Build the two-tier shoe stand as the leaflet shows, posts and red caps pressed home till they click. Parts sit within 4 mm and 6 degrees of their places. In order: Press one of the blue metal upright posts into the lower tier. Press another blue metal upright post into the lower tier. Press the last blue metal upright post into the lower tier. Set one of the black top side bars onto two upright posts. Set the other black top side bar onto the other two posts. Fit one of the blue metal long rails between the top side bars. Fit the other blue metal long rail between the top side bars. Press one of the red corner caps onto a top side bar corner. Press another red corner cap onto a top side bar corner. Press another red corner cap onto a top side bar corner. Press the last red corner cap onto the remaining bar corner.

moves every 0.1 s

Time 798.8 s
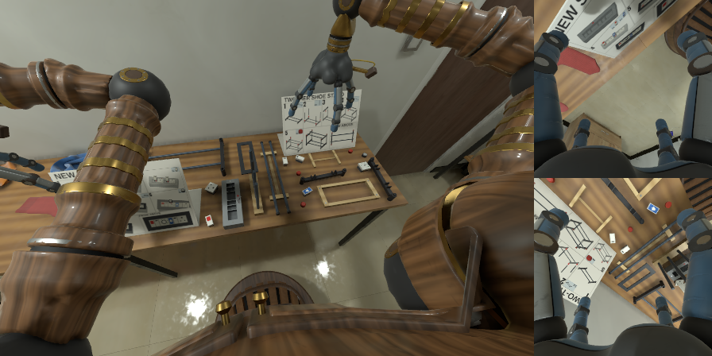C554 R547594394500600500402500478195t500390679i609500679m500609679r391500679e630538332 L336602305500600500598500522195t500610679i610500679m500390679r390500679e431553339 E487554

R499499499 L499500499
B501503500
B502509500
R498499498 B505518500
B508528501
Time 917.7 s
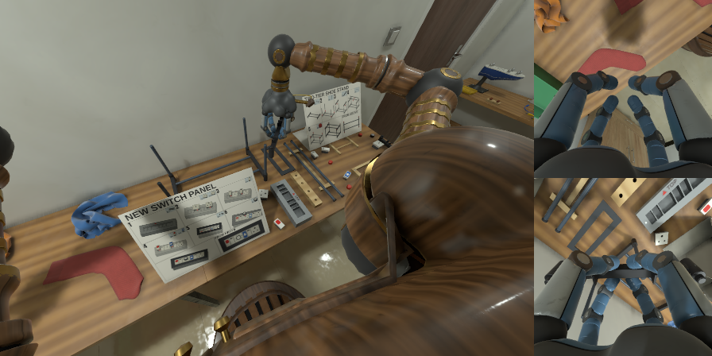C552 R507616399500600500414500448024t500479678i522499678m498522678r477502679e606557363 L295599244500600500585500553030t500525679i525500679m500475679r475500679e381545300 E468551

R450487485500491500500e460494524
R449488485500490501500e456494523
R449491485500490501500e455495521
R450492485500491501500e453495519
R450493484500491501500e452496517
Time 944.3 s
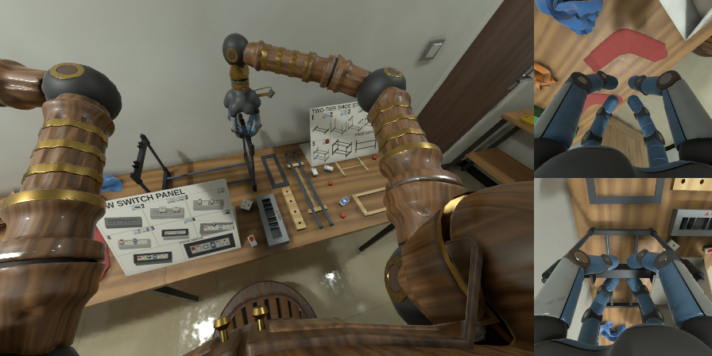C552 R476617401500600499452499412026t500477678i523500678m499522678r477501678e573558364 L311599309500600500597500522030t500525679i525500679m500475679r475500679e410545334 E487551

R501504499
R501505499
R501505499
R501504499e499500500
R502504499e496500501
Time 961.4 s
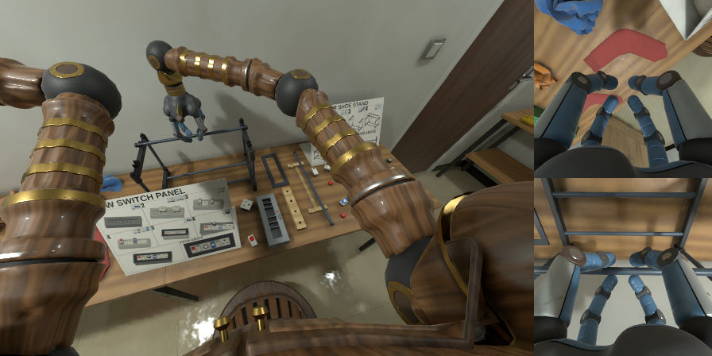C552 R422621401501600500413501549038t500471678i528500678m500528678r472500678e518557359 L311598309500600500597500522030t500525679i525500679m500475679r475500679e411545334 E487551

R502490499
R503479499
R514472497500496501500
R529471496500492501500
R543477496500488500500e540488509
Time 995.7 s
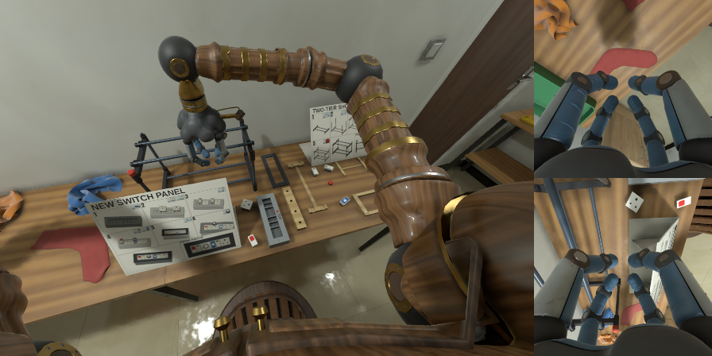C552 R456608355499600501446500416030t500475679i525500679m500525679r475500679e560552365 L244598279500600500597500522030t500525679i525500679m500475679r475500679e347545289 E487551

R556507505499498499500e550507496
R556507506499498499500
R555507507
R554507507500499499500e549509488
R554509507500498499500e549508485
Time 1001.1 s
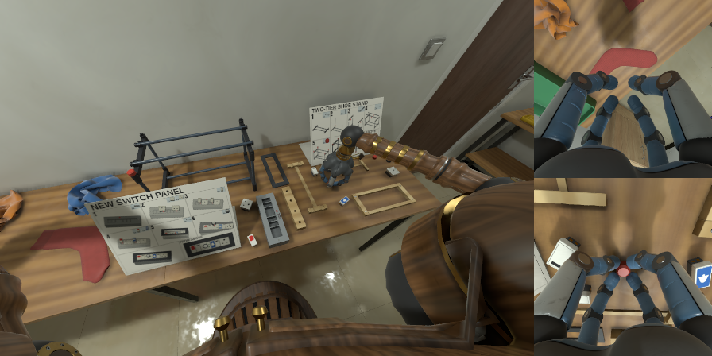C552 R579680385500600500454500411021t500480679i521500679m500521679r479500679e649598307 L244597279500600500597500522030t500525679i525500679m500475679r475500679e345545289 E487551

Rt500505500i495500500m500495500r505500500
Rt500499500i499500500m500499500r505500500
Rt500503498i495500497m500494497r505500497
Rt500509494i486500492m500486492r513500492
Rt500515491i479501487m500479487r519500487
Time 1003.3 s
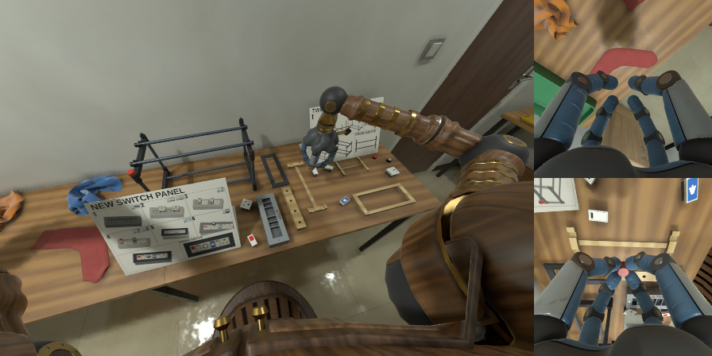C552 R547642381500600500453500412016t500482678i518500678m500518678r482500678e639581327 L244597279500600500597500522030t500525679i525500679m500475679r475500679e346545289 E487551

R458468495500500500500
R458468496
R458468495e468483530
R457468495499501501500e466480529
R458469495e463479528
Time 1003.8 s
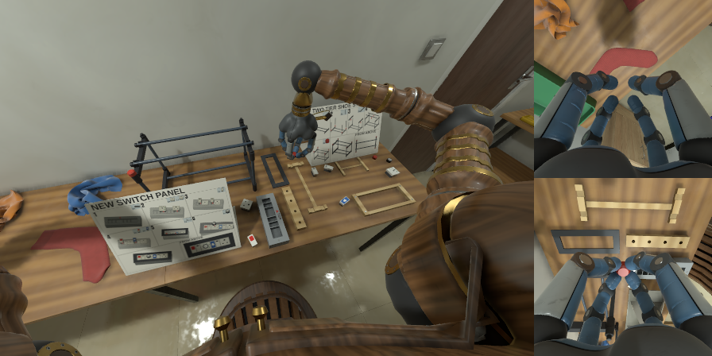C552 R523624379500600500452500412016t500482678i518500678m500518678r482500678e623570344 L244598279500600500597500522030t500525679i525500679m500475679r475500679e346545289 E487551

R458469495
R457470495
R456470494e459477522
R456472494500501500500e460460517
R456474494e460461514
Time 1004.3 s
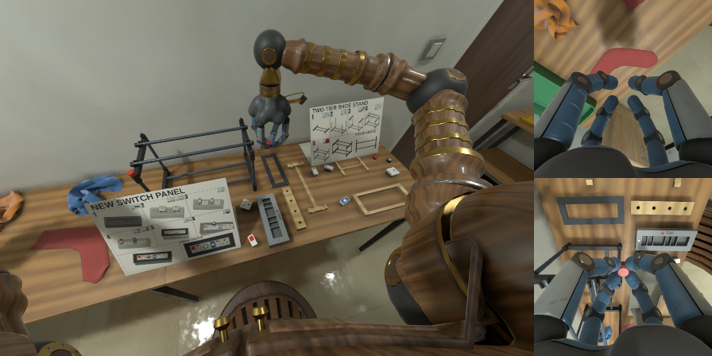C552 R498608376501600500451500413016t500482678i518500678m500518678r482500678e602555356 L244598279500600500597500522030t500525679i525500679m500475679r475500679e346545289 E487551

R459481495
R465491496
R478504497t500513493m499479487r519499489
R489512498
R497513499
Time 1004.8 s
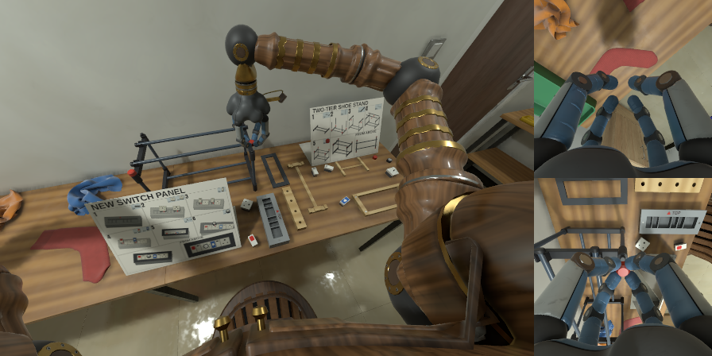C552 R484608375501600499451500413016t500482678i518500678m500518678r482500678e587551361 L244598279500600500597500522030t500525679i525500679m500475679r475500679e347545289 E487551

R500509499e499504501
R501504499
hold
hold
hold
R502500499
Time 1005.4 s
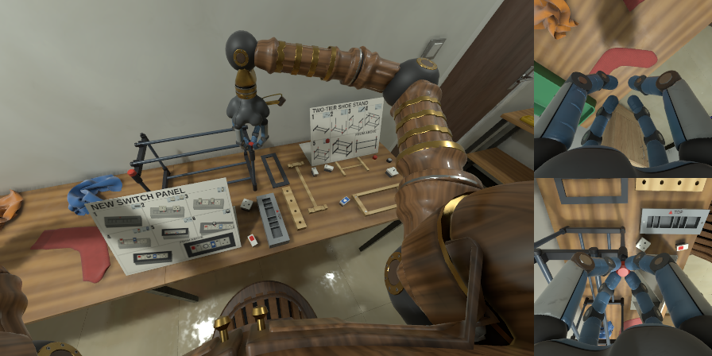C552 R484610375500600500451500413016t500482678i518499678m500518678r482500678e587552361 L244598279500600500597500522030t500525679i525500679m500475679r475500679e346545289 E487551

hold
hold
R503499499
hold
R502500499
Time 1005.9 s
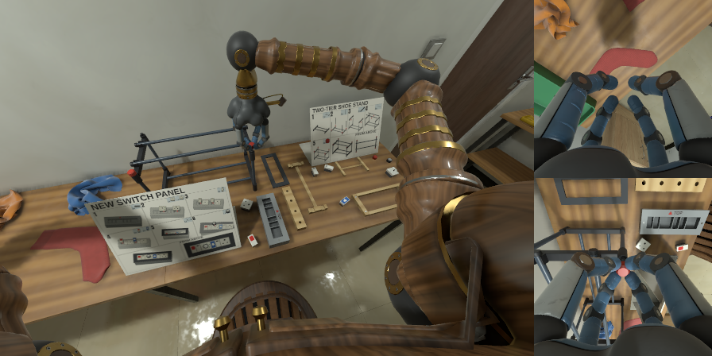C552 R485610375500600500451500413016t500482678i518499678m500518678r482500678e587552361 L244598279500600500597500522030t500525679i525500679m500475679r475500679e346545289 E487551

hold
hold
R501500499
R500501499
R500503499
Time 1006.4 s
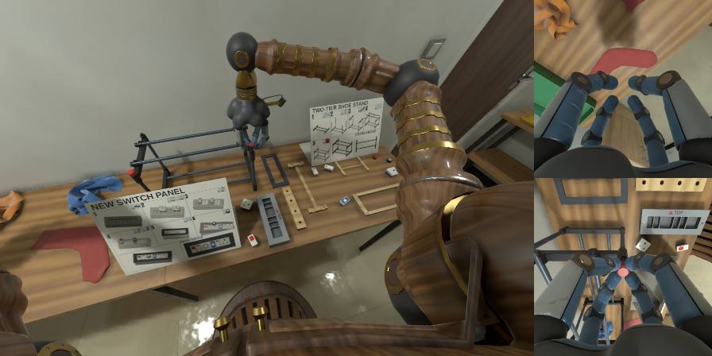C552 R484611375500600500451500413016t500482678i518499678m500518678r482500678e587552361 L244597279500600500597500522030t500525679i525500679m500475679r475500679e346545289 E487551

R501504499
R501504499
R502504499
R502505499
R501505499
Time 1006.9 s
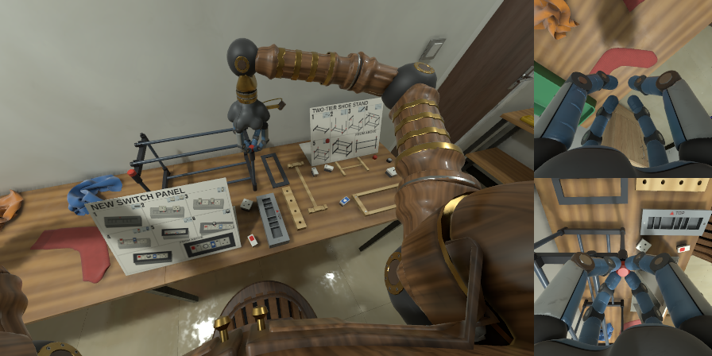C552 R484614375500600500451500413016t500482678i518499678m500518678r482500678e587554361 L244597279500600500597500522030t500525679i525500679m500475679r475500679e346545289 E487551

R501504499
R501504499
R501504499t500514492i479499488m500480488
R501505499
R501505499
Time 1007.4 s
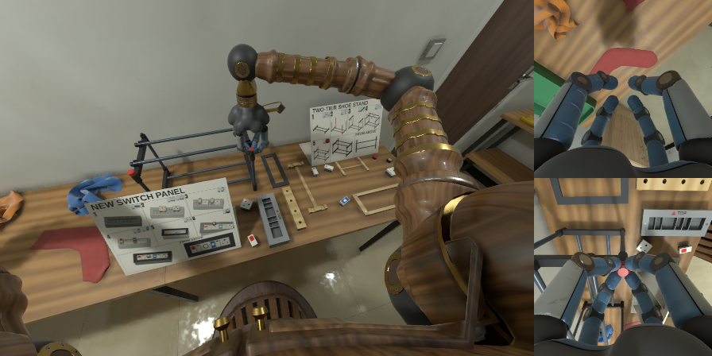C552 R484616375500600500451500413016t500482678i518499678m500518678r482500678e587556361 L244597279500600500597500522030t500525679i525500679m500475679r475500679e346545289 E487551

R502504499
R502506499
R501508499
R501500500
R502499499i479501488r520500488
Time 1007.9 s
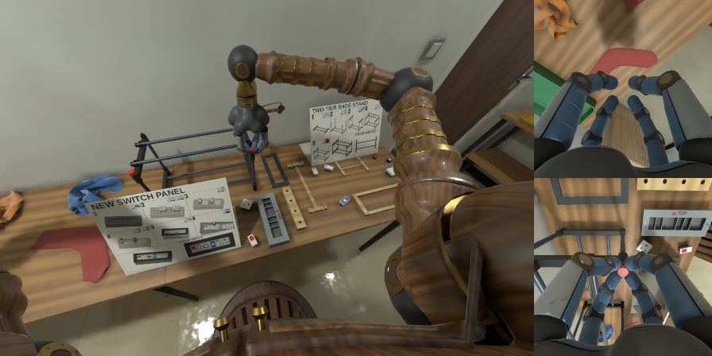C552 R484616375500600500451500413016t500482678i518499678m500518678r482500678e587556362 L244598279500600500597500522030t500525679i525500679m500475679r475500679e346545289 E487551

hold
hold
hold
hold
R501499499
R501498499
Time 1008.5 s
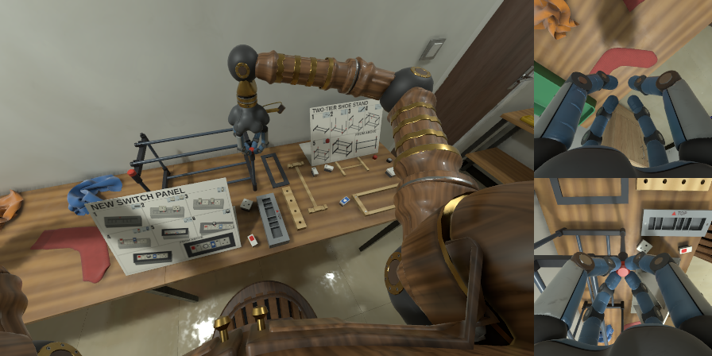C552 R484616375500600500451500413016t500482678i518499678m500518678r482500678e587556361 L244597279500600500597500522030t500525679i525500679m500475679r475500679e346545289 E487551

R501497499
R501496499
hold
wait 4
R501498499
hold
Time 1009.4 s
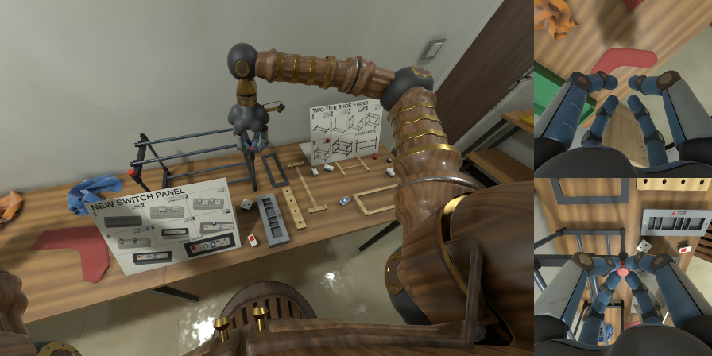C552 R484615375500600500451500413016t500482678i518499678m500518678r482500678e587556361 L244597279500600500597500522030t500525679i525500679m500475679r475500679e346545289 E487551

hold
hold
R502501498
R502503498501501501500t500511494i484500491m500484491r515500491
R502503499t500504498i494500497m500494497r505500497
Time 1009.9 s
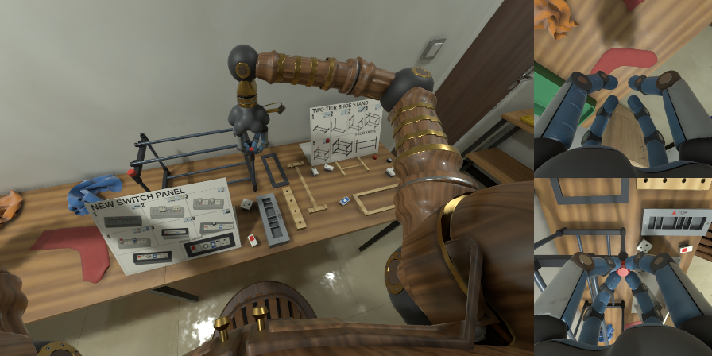C552 R484616375500600500451500413017t500482678i518499678m500518678r482500678e588557361 L244598279500600500597500522030t500525679i525500679m500475679r475500679e346545289 E487551

R502500499500500500500t500499500i501500500m500501500r499500500
Rt500499500i501500500m500501500r499500500
Rt500498500i502500500m500501500r499500500
Rt500498500i502500500m500502500r498500500
Rt500496499i503500499m500503499r497500499
Rt500498500i503500500
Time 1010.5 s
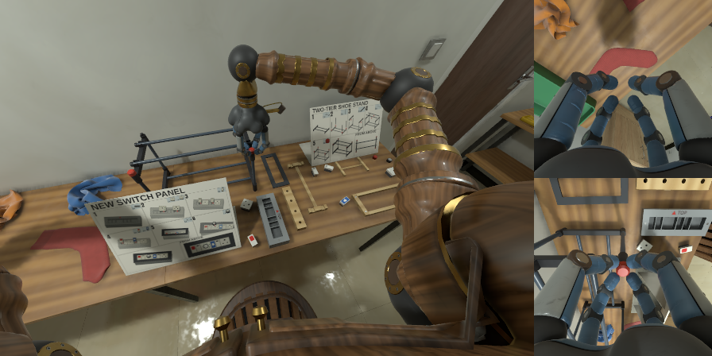C552 R484616375500600500451500413025t500477678i522499678m500522678r478500678e588557361 L244598279500600500597500522030t500525679i525500679m500475679r475500679e346545289 E487551

Rt500498500m500503500r497500500
hold
R501499499t500499500i502501500m500502501r498500501
R501493499
R501485499
R501477499
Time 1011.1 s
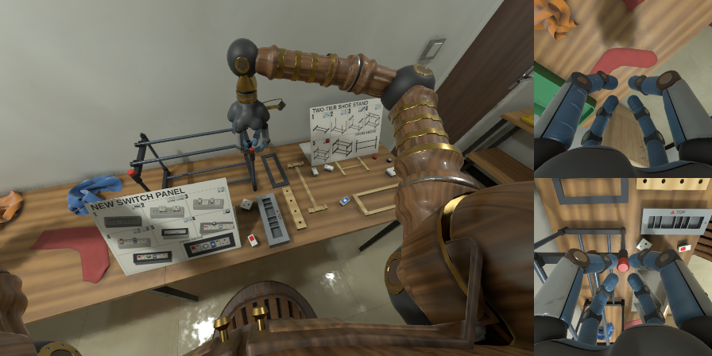C552 R484612375500600500451500413029t500475678i525500678m500524678r476500678e587555361 L244597279500600500597500522030t500525679i525500679m500475679r475500679e346545289 E487551

R502472499i500500501e496483499
R502471499
R501473499
R501480499t500499501
R502487500
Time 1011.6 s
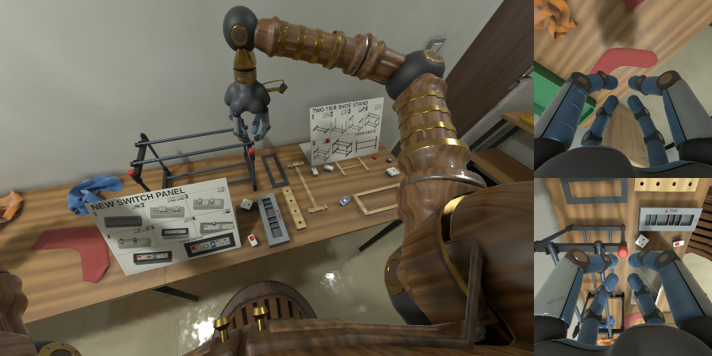C552 R484599375500600500451500413030t500475679i525500679m500524678r476500678e586548360 L244598279500600500597500522030t500525679i525500679m500475679r475500679e346545289 E487551

R501493499
R501497499
hold
hold
hold
B499494504
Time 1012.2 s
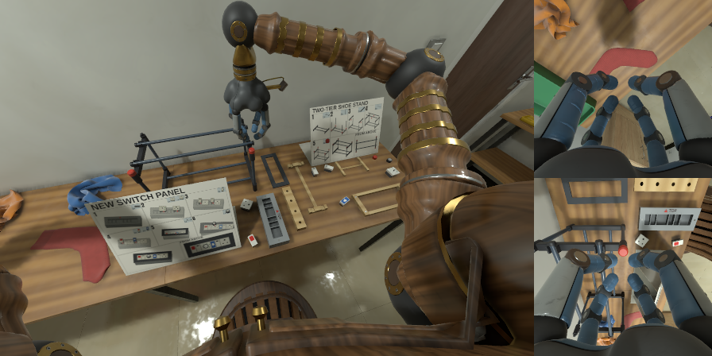C552 R484598375500600500451500413030t500474679i525500679m500524678r476500678e586547360 L244598279500600500597500522030t500525679i525500679m500475679r475500679e346545289 E487551

B498484510
B497473517
B495463523
B494454529
B494446534
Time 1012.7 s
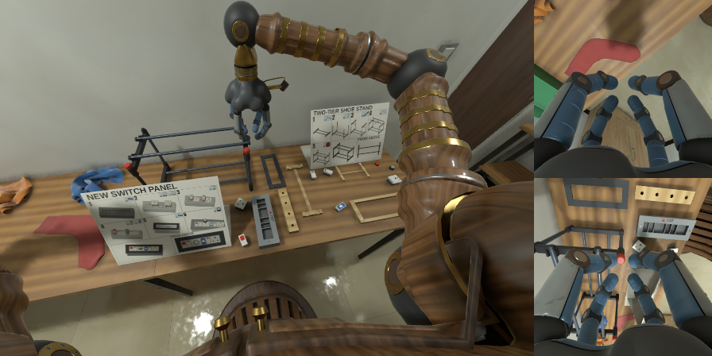C552 R485598375500600500451500413030t500474679i525500679m500524678r476500678e586547359 L245597279500600500597500522030t500525679i525500679m500475679r475500679e345545292 E487551

B494441538
B494437541
B494436542
B493436542
B493438540
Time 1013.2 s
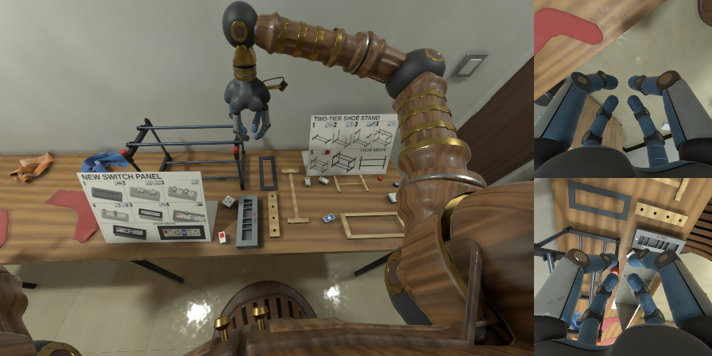C552 R484598375500600500451500413030t500474679i525500679m500524678r476500678e585547359 L244597279500600500597500522030t500525679i525500679m500475679r475500679e344545291 E487551

B494441537
B494447533
B495455529
B496465523
B497475517
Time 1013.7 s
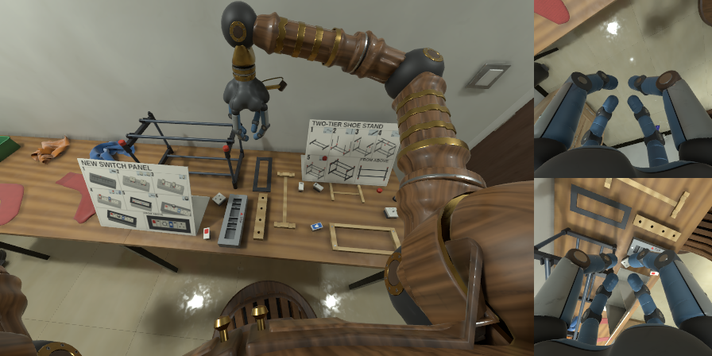C552 R483598375500600500451500413030t500474679i525500679m500524678r476500678e584547360 L243597279500600500597500522030t500525679i525500679m500475679r475500679e344545289 E487551

B498486510
hold
hold
hold
hold
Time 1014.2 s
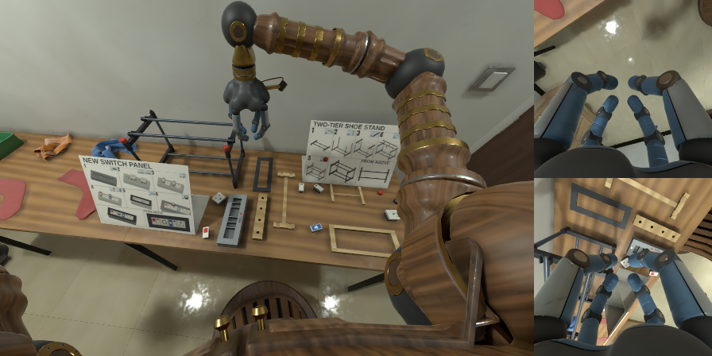C552 R484598375500600500451500413030t500474679i525500679m500524678r476500678e586547360 L244598279500600500597500522030t500525679i525500679m500475679r475500679e347545289 E487551

hold
hold
hold
hold
hold
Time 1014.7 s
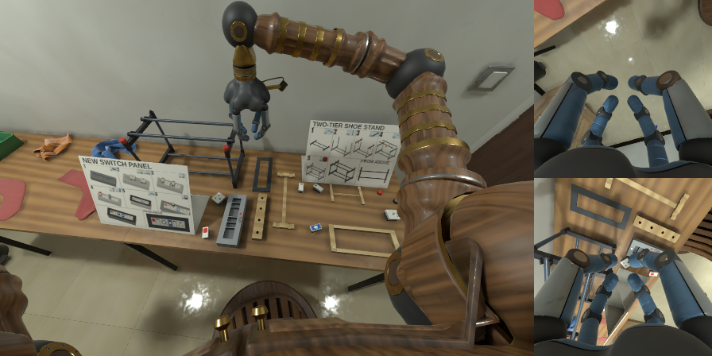C552 R484598375500600500451500413030t500474679i525500679m500524678r476500678e586547360 L244598279500600500597500522030t500525679i525500679m500475679r475500679e346545289 E487551

hold
R513503499500501500500
R525507499
R536510498500502500500e531509491
R543513498500503500500e538509487
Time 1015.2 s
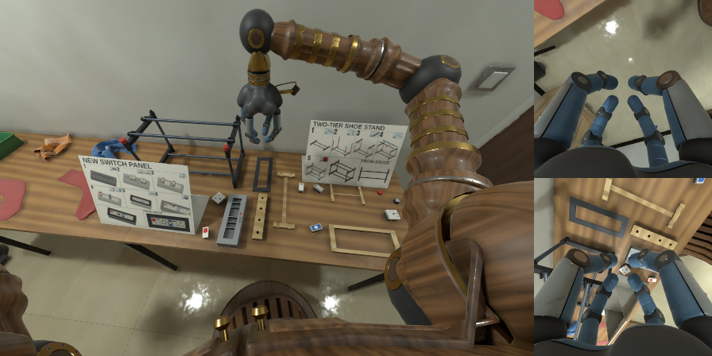C552 R496601375500600500448500414030t500474679i525500679m500524678r475500678e595549358 L244597279500600500597500522030t500525679i525500679m500475679r475500679e346545289 E487551

R548514498500503500500e541512484
R549515498500503500500e541515482
R550516498500503500500e541516479
R550516499499503500500e539515477
R551515499499503499500e538513475
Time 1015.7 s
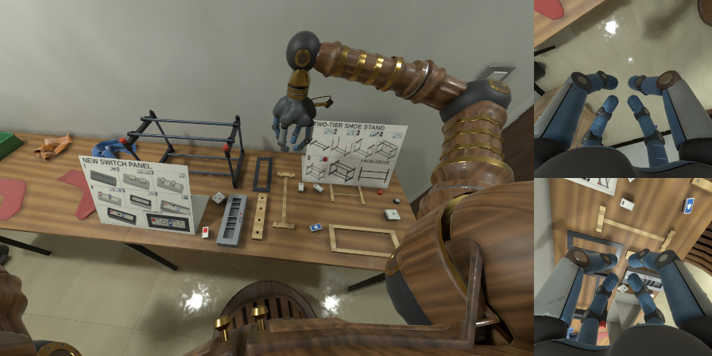C552 R522610374499600500444500417030t500474679i525500679m500524678r475500678e619557346 L244597279500600500597500522030t500525679i525500679m500475679r475500679e346545289 E487551

R551515498500503499500e536513473
R551516498500503500500e536515470
R550516498500503500500e533513469
R550516498500503499500
R551516498500503499500
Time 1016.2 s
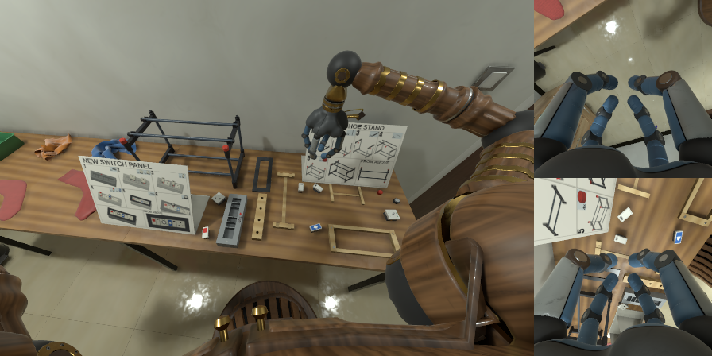C552 R550620374499600500439500421030t500474679i525500679m500524678r475500678e640565328 L244598279500600500597500522030t500525679i525500679m500475679r475500679e345545289 E487551

R551515498500503499500
R550516497500503499500e526511464
R550516497500503500500e523509463
R550516497500503500500e520511464
R550516498500503499500e517510467
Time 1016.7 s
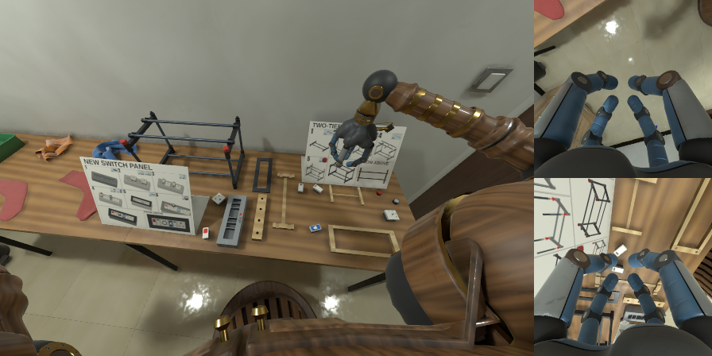C552 R577630372499600500435499424030t500474679i525500679m500524678r475500678e654573306 L244598279500600500597500522030t500525679i525500679m500475679r475500679e345546289 E487551

R550516498500503499500e516510466
R550515498500504499500e513510468
R550516497500504499500e511510469
R550518497501503499500e509510470
R549517497501503500500e508506471
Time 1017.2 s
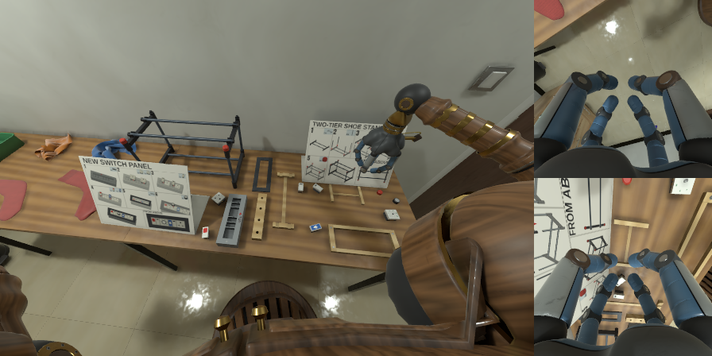C552 R604638372500600500430500428030t500474679i525500679m500524678r475500678e661578287 L243598279500600500597500522030t500525679i525500679m500475679r475500679e345546289 E487551

R549518497500503500500
R548519497500503499500
R547522497500503499500
R545524497501503499500
R537525497501502499500e501509486
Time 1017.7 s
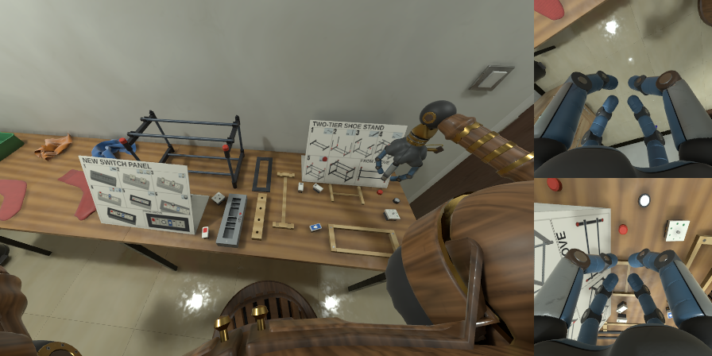C552 R630650370499600500426499433030t500474679i525500679m500524678r475500678e664584273 L243597280500600500597500522030t500525679i525500679m500475679r475500679e345545289 E487551

R528524498500502499500
R518522499
R509519499
R504513499
R501508499
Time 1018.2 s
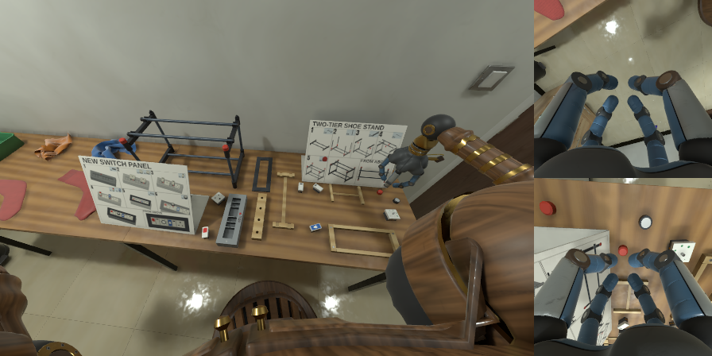C552 R637661370500600499425499433030t500474679i525500679m500524678r475500678e663589269 L243597280500600500597500522030t500525679i525500679m500475679r475500679e345545289 E487551

R500504499
hold
hold
hold
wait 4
R499507499
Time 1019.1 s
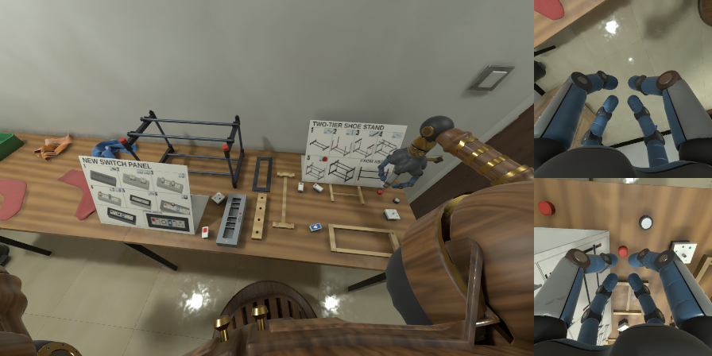C552 R637662370500600500425500433030t500474679i525500679m500524678r475500678e663589269 L243597280500600500597500522030t500525679i525500679m500475679r475500679e345545289 E487551

R499516499
R499524500
R500528499e497512501
R500527499
R500522499
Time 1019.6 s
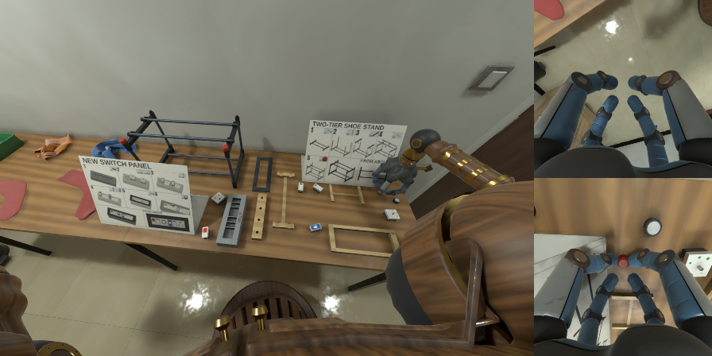C552 R636675370500600499426500433030t500474679i525500679m500524678r475500678e662595270 L243597280500600500597500522030t500525679i525500679m500475679r475500679e345545289 E487551

R500516499501500500500
R500511499
R501507499
R501504499
hold
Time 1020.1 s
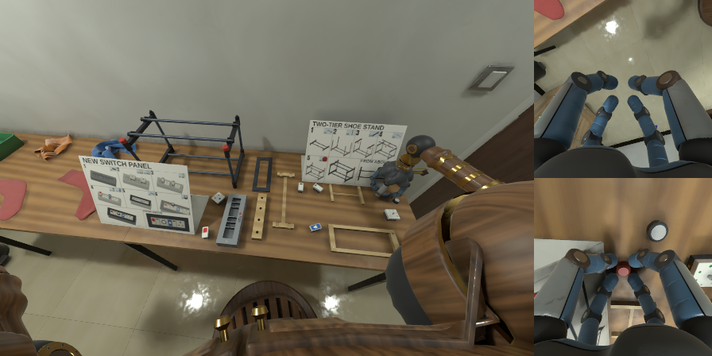C552 R636680370500600500425500433030t500475679i525500679m500524678r475500678e661599269 L243597280500600500597500522030t500525679i525500679m500475679r475500679e345545289 E487551

hold
Rt500504500i496500500m500498501r502500501
Rt500506500i494500500m500496501r504500501
Rt500506500m500495500r505500500
Rt500506499i494500499m500494499r506500499
Rt500506499i494500499m500494499r506500499
Rt500503498i496500498m500496498r504500498
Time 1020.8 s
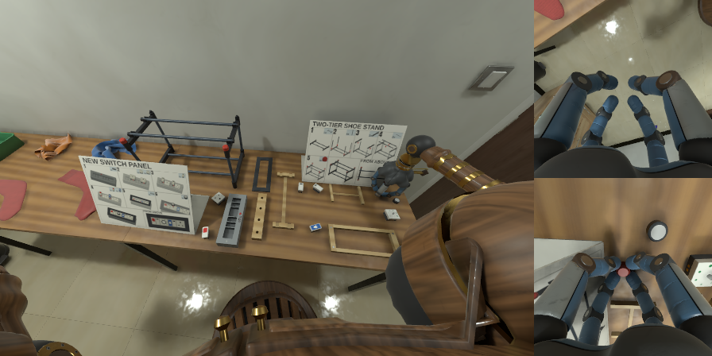C552 R636680370500600500425500433019t500482680i519500680m500520680r480500680e661599269 L243597280500600500597500522030t500525679i525500679m500475679r475500679e345546289 E487551

Rt500508495i488500493m500487493r512500493
Rt500513492i480500488m500480488r519500488
Rt500515491i478500486m500478486r522500487
Ri479500487r521500488
Rm500479487
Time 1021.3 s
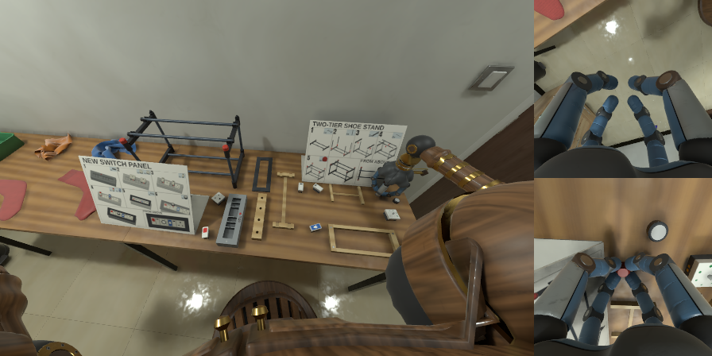C552 R636680370500600500425500433016t500483678i518500678m500519678r482499678e661599269 L243597280500600500597500522030t500525679i525500679m500475679r475500679e345546289 E487551

Rt500514492m500479488
hold
R500499499
R500494499
R500487499
R497479500
R491473502
